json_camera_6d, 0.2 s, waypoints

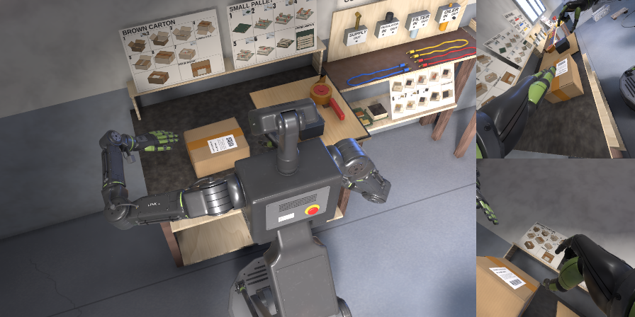R 76 -97 1692, -61 -14 78, -38 -82 -44, 42, tips 15 8 125, 15 85 125, 6 44 74, -10 40 66, -22 39 59. L -318 -10 1687, 22 53 82, -79 59 -17, 30, tips 56 -104 74, 27 -144 97, 4 -154 102, -18 -145 97, -40 -124 85. Base. Camera 1481, -6 -63 -77
{"right": {"position": [0.076, -0.097, 1.692], "rotation": [-0.700, 0.562, -0.441, -0.379, -0.816, -0.437], "gripper": 0.042, "thumb": [0.015, 0.008, 0.125], "index": [0.015, 0.085, 0.125], "middle": [0.006, 0.044, 0.074], "ring": [-0.010, 0.040, 0.066], "little": [-0.022, 0.039, 0.059]}, "left": {"position": [-0.318, -0.010, 1.687], "rotation": [0.574, 0.610, -0.547, -0.790, 0.589, -0.172], "gripper": 0.030, "thumb": [0.056, -0.104, 0.074], "index": [0.027, -0.144, 0.097], "middle": [0.004, -0.154, 0.102], "ring": [-0.018, -0.145, 0.097], "little": [-0.040, -0.124, 0.085]}, "base": [0.000, 0.000, 0.000]}

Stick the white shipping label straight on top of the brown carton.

{"done": true}
